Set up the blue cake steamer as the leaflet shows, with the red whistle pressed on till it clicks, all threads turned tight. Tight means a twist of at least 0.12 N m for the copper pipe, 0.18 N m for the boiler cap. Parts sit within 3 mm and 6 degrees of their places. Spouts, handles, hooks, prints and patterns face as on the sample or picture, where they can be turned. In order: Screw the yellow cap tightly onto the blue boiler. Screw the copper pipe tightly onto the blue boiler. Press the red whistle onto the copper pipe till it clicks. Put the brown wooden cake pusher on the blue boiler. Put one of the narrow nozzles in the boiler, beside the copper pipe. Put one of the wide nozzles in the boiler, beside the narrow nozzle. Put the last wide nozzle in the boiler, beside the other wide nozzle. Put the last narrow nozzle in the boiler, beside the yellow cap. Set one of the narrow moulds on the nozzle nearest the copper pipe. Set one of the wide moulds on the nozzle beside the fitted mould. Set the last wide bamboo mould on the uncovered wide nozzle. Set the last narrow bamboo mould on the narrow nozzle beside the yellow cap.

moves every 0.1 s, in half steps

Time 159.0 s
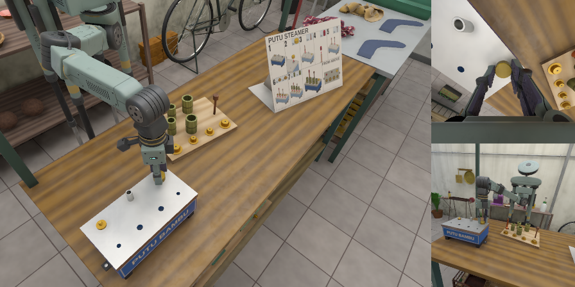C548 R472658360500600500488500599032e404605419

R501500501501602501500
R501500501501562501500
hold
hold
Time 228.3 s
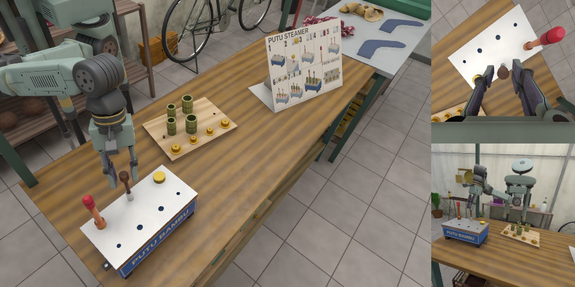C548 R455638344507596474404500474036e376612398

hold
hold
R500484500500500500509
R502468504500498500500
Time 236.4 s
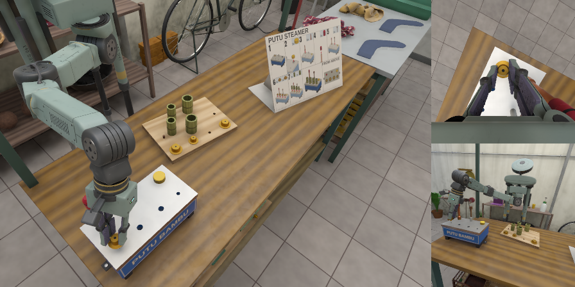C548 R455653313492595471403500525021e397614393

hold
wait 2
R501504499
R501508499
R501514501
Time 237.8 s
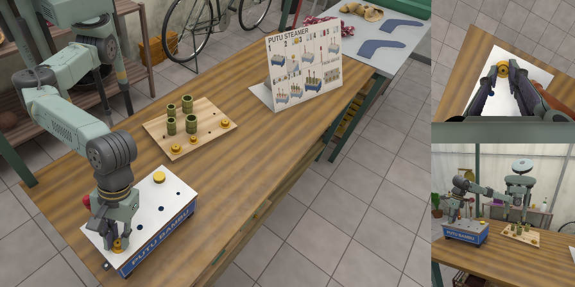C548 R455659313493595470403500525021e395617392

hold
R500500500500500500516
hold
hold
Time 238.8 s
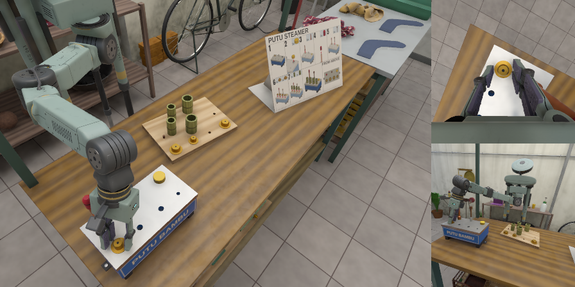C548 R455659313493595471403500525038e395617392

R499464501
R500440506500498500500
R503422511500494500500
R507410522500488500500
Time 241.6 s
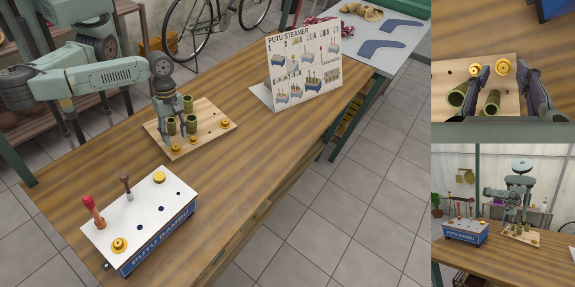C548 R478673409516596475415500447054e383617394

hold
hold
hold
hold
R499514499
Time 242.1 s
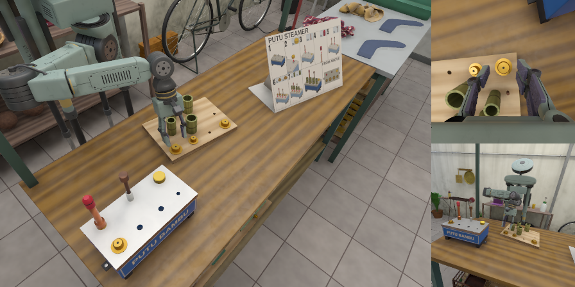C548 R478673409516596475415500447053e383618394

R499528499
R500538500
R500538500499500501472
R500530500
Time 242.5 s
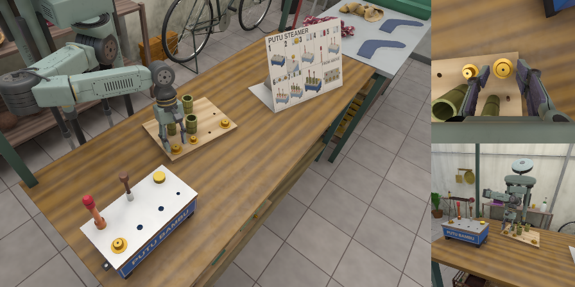C548 R478681409515596475415500447052e383621393

R499520501
R499510501
R500504500
hold
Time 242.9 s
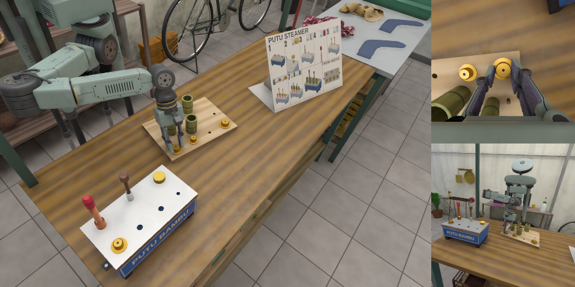C548 R478683409515596475415500447030e384622393

hold
R500490500
R500476500500500500494
R500464500
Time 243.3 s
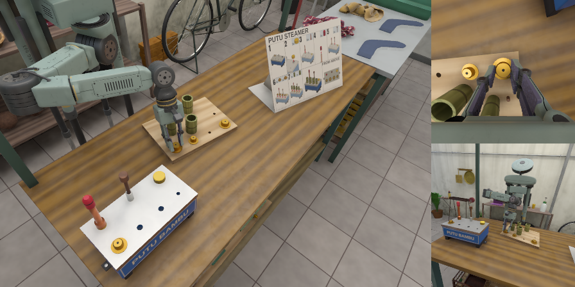C548 R478680409515596475415500447030e383621393

R500456497
R500436492500502500500
R496418483500506500500
R494408471500510500500
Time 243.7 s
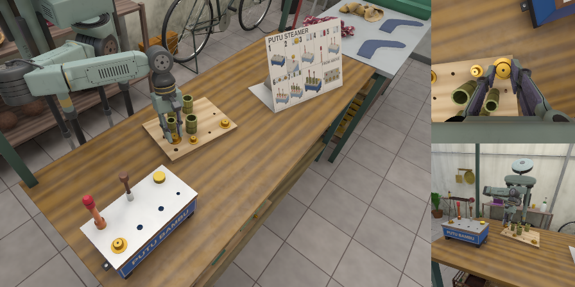C548 R477665406515596475414500450030e382614395

R495404458500514500500e495464512
R493408445500516500500e495468512
R491418435500516500500
R488422424500516500500
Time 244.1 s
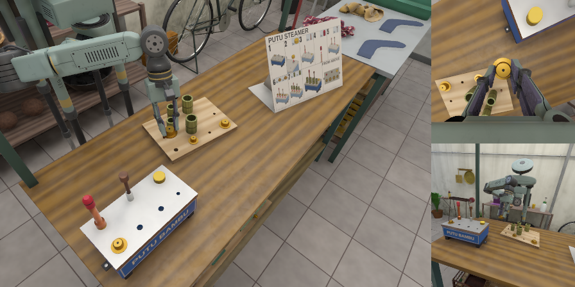C548 R476645394512596474408500460030e381607398

R486428417500516500500
R487438413499516501500
R487442407497516500500
R486450403497516500500
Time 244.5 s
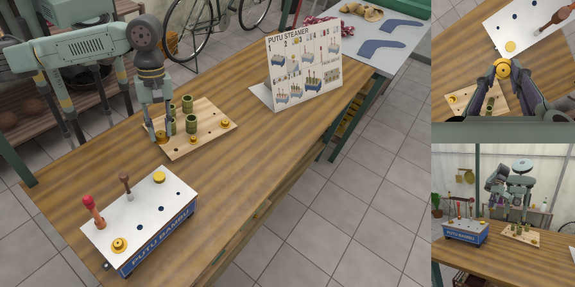C548 R473632374508596473404500471030e382602399

R484456402497516500500
R485462400497516500500
R487470399499516499500
R484480393499516499500
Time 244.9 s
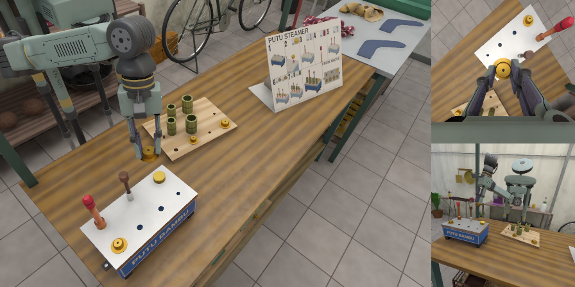C548 R469624352505596473401501483030e387599400

R484494393497516500500
R487520399496516502500
R489546409497516500500
R491574424497516500500
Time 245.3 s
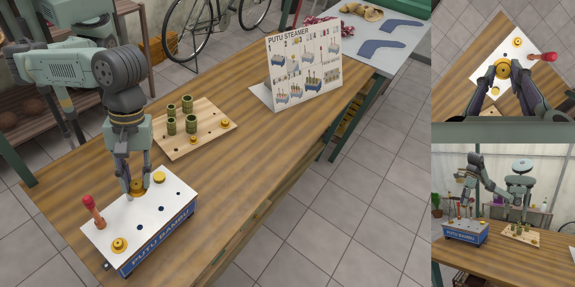C548 R466629332502596472400500495030e395601398

R492592444497514500500
R496596466497510500500
R499590483500506500500
R500566494e491538489
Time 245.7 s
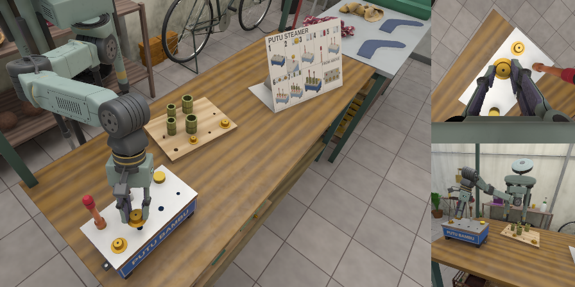C548 R465649325499596471400500502030e394610394

R501544499
R500520500
hold
R501500501
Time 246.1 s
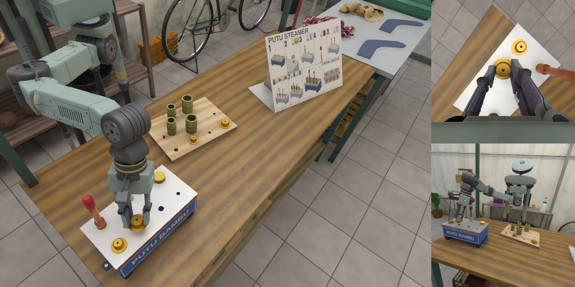C548 R465653325500596471400500502030e393614393

R501500501
hold
hold
R500504500
R501508501499502501500
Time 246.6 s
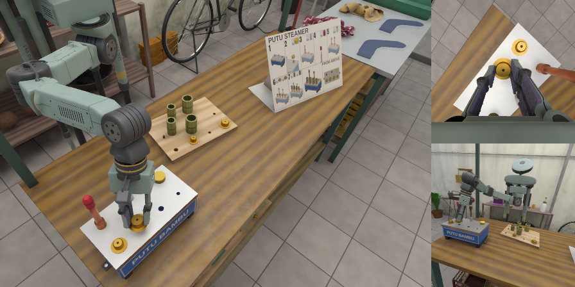C548 R465653325500596471400500502030e393614393

R501512501
R500514500
R499516499
R500516500
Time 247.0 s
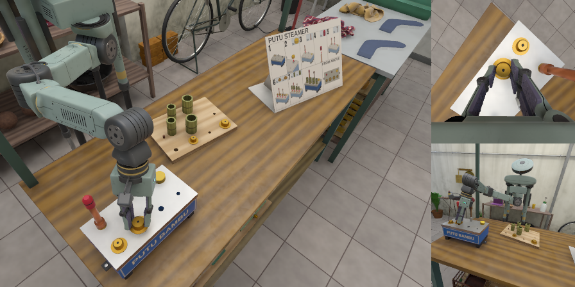C548 R465656325499596471400499502030e393615393

R500516500
R500514500
R500510500
hold
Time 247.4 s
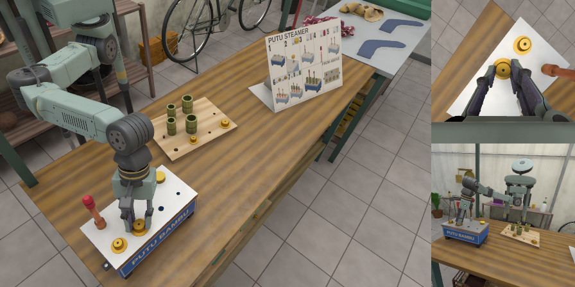C548 R465659325499596471400500503030e392616393

hold
R500500500500498500516
hold
R500500500500500500500
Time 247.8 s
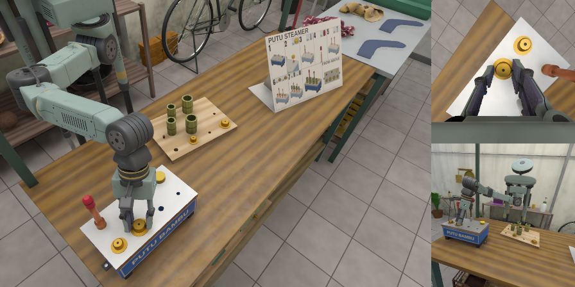C548 R465659325499596471400500502036e392616393

hold
hold
hold
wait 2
R500484500500500500508
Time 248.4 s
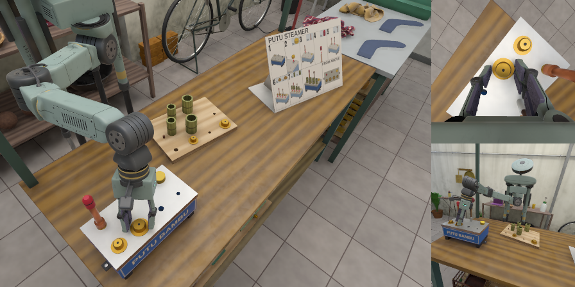C548 R465659325499596471400500502046e392616393

R500464503
R503438508500498500500
R506422514500494500500
R516412530500486500500
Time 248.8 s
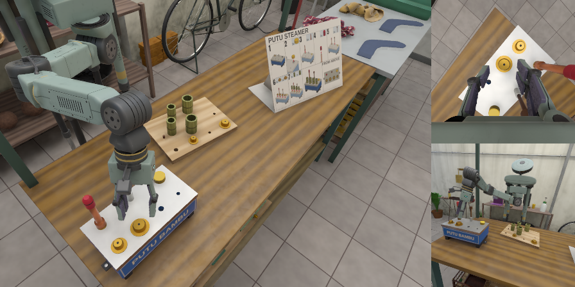C548 R466644327500596471400500499054e394610394

R525416550500480500500
R534434569500478500500
R541458583500476500500
R545482593500476500500
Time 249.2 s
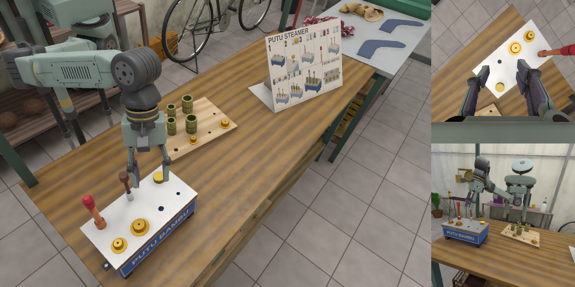C548 R474632343505595471402500481054e393603397

R547500597500476500500
R544514594500476500500
R546524596503474500500e503514494
R547532594503476500500e508520491
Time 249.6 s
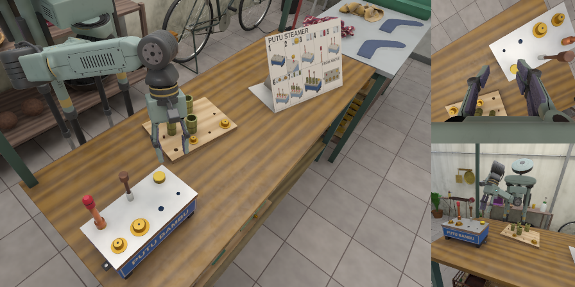C548 R484635364511595472407499463054e392603397

R547538591501476499500
R545542593500476500500
R544542591500476500500
R544542589503476500500
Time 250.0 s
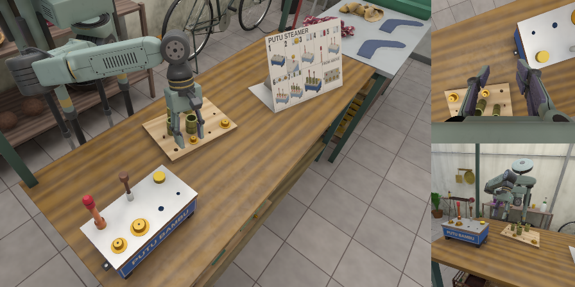C548 R492643382515595473414499449054e396606395

R544546591503474500500
R542544587501476499500
R544544591500476500500
R542542587500476500500
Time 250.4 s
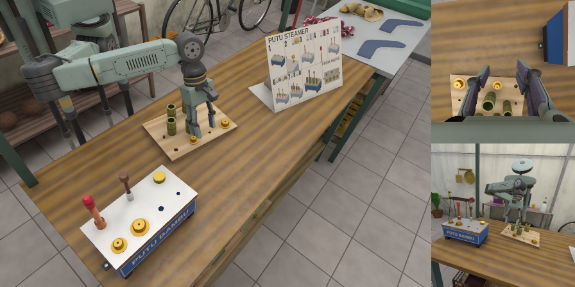C548 R503653404520595477426499433054e404609394

R542544590501476499500e549522496
R542544590501476499500e554524498
R542544590500476500500
R542544590500476500500
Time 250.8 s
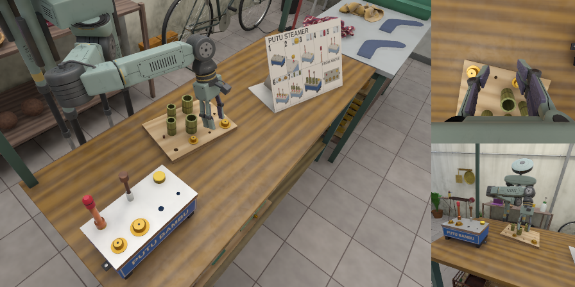C548 R512663424524595481439499420054e416613394

R542542587501480499500
R539540582501486499500
R533534571500492500500
R524526554501496501500
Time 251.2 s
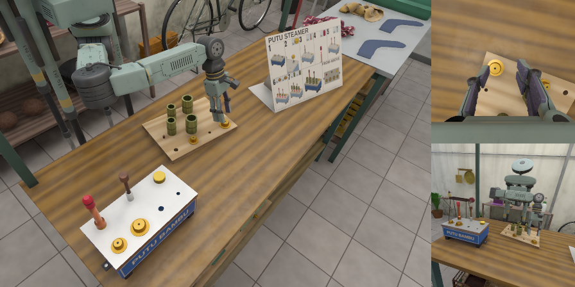C548 R520671441525595483447499415054e430615397

R517516535501498499500
R509508517
hold
hold
hold
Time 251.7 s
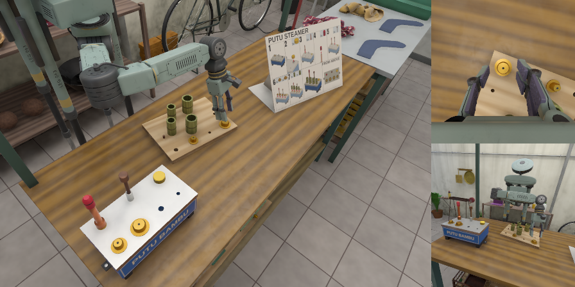C548 R522673444526595484448500415054e434616398

hold
R499514501
R499530501
R500538500
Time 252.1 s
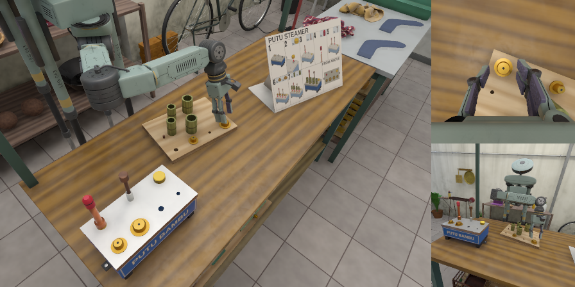C548 R522677444526595484448500415054e435617398

R499540499500500500472
R500532500
R500520500
R500510500
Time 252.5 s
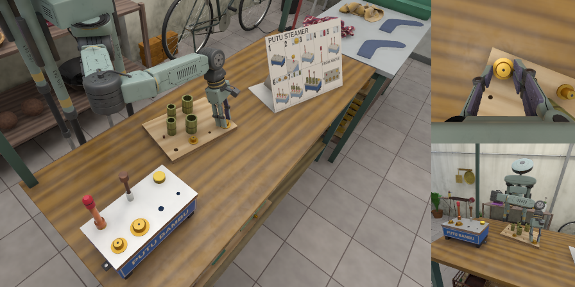C548 R522683444526595484448500415036e435621397

hold
hold
hold
R500490500
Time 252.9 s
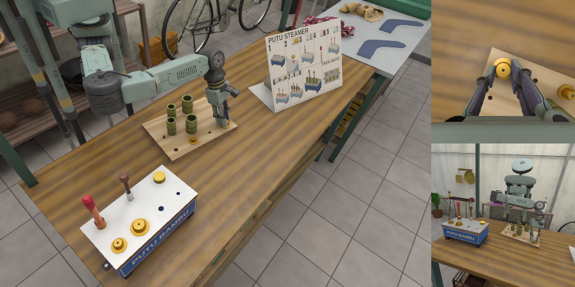C548 R522683444526595484448500415030e435621397

R499478499500500500494
R498468496
R497464489
R489458471501502501500
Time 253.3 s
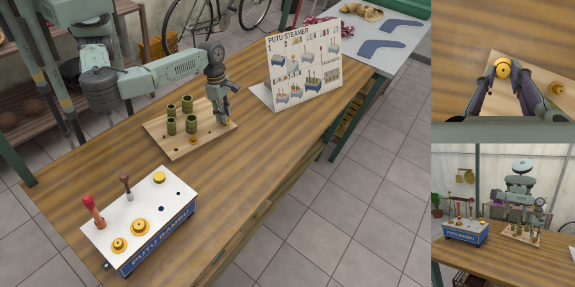C548 R521676442526595484448500415030e433618397

R478456447500506500500
R468458428500510500500e441492484
R462462417500514500500
R462468411499516501500
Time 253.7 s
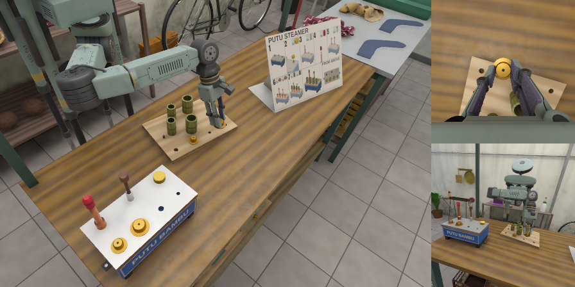C548 R514667426525595482440500420030e421616394

R460470407499516501500
R460472407500516500500
R459472406500518500500
R460472410500516500500
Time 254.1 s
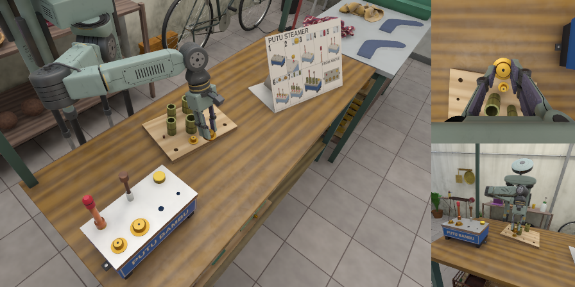C548 R505661405522595479431501428030e407614393

R460470407499516501500
R460472407499518501500
R459472408499518501500
R460472410499516499500
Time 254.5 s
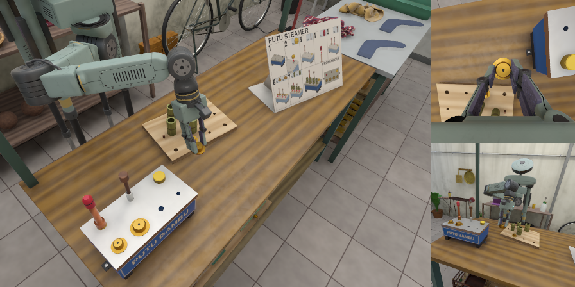C548 R496655385519595477422500437030e397612393

R462470408499516499500
R460472410500516500500e479500502
R460474410499516501500
R460474407497518500500
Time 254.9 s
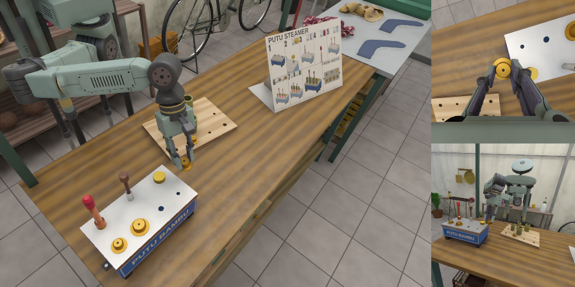C548 R488649365516595475415500447030e391612394

R459476408497518500500
R457482407500516500500
R460492410500514500500
R465512420497510500500
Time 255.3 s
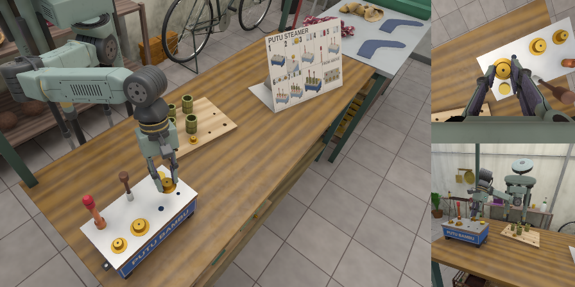C548 R479646345513595473410500457030e390611395

R474528436497506500500
R486534462
R495530485
R500516497
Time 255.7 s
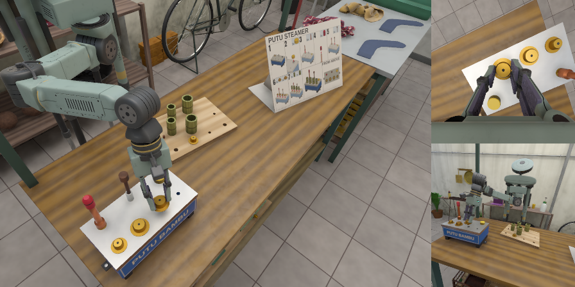C548 R476652338513595472409500459030e389614394

R499506501
hold
R500500500
hold
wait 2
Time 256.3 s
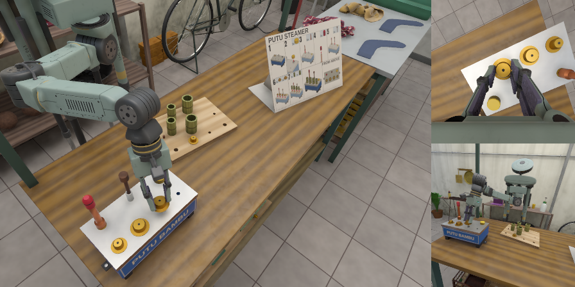C548 R476653338513595472409500459030e389615394

R500504500
R500508503
R499514501
R500516500
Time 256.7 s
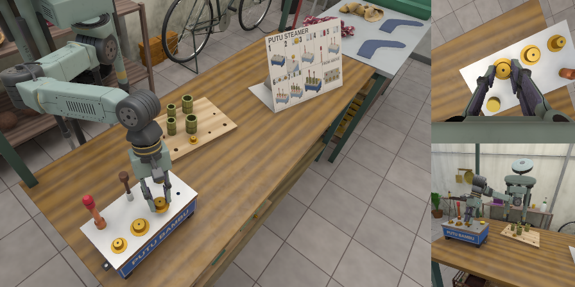C548 R476655338512595472409500459030e388615394

R500516500
R501514501
R500514500
R500514500
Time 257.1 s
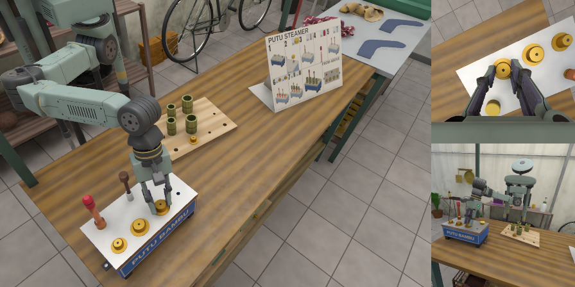C548 R476658338513595472409500459030e388617393

hold
R500502500
hold
hold
R500500500500500500516
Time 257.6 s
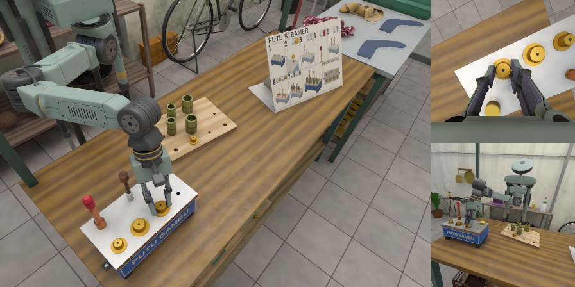C548 R476659338513595472409500459030e388618393

hold
hold
hold
hold
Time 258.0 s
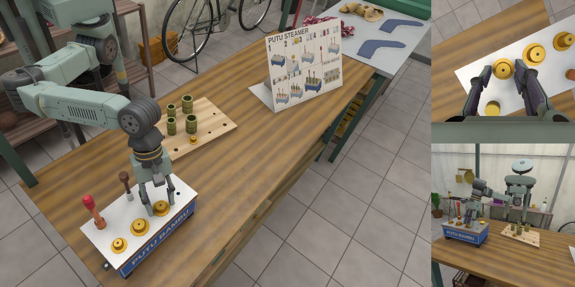C548 R476659338513595472409500459046e388618393

hold
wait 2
R500484500
R502466504
R505448524
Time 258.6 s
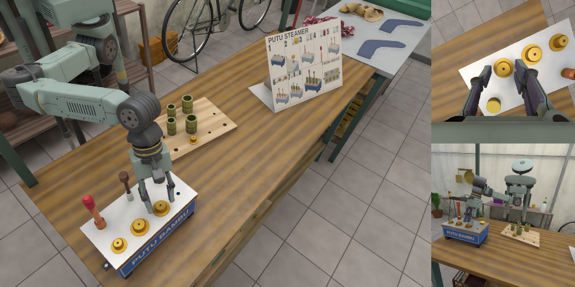C548 R476654339513595472409500459046e388616393

R509444546500502500500
R515462573500504500500
R518486593
R520510602501504501500e496498502
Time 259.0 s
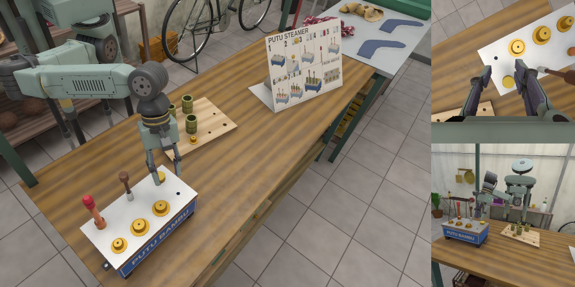C548 R479648356512595471408500460046e387610395

R520524600
R523534599503504500500
R522538601
R522540598503504500500
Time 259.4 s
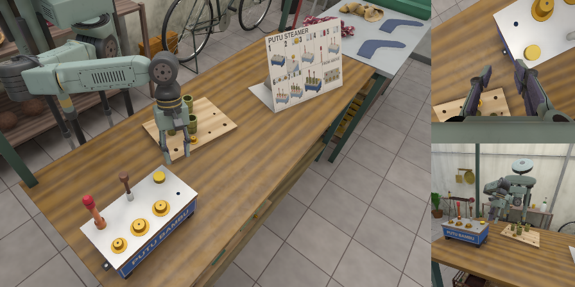C548 R483654375511595471407500463046e387611395

R520542597
R522542598501504501500
R520540597501504501500
R520540600
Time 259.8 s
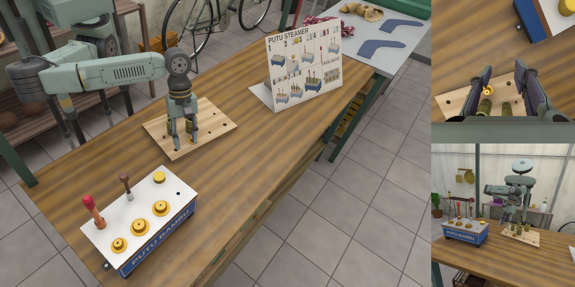C548 R488664399510595471406500466046e394611394

R520540597503502500500
R517538588e552510496
R516530574501502501500
R513524557
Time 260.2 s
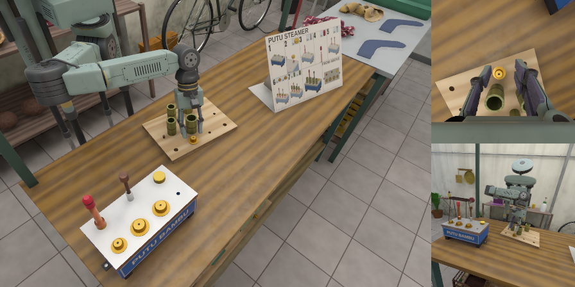C548 R492671417509596472405499467046e405612393

R509516538
R504508520501500499500
R500502506
hold
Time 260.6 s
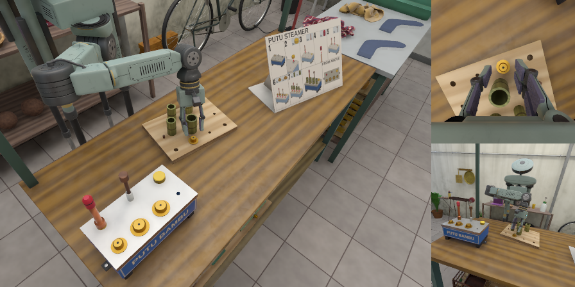C548 R493673421509596472405500467046e408612394

hold
hold
R500514500
R500530500
R500540500
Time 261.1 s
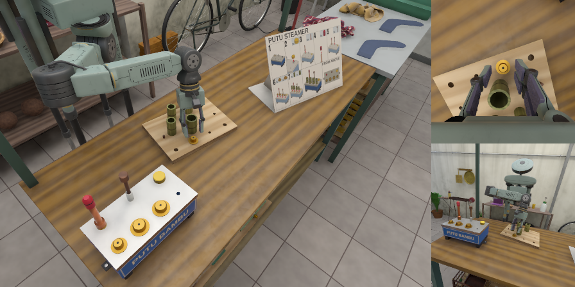C548 R493675421509596472405500467046e408613393

R500538500500500500471
R500530500
R500520500
R500510500
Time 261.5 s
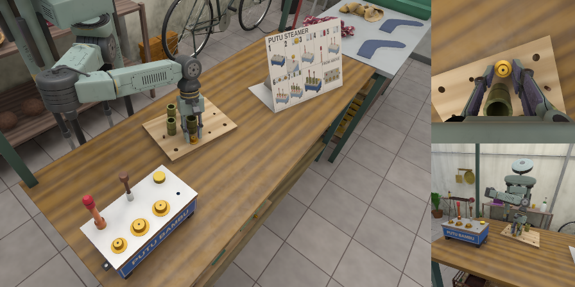C548 R493683421509596472405500468032e409616392

R500504500
R500502500
hold
hold
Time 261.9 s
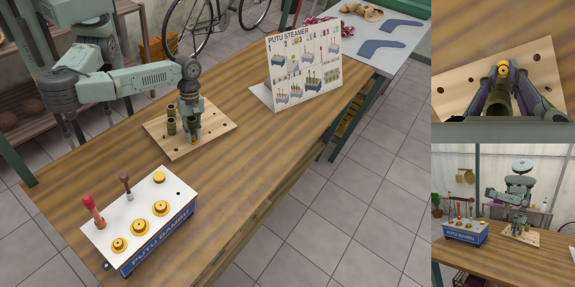C548 R493683421509596472405500468021e409616392

R500490500500500500494
R500478500
R500466497
R498460487
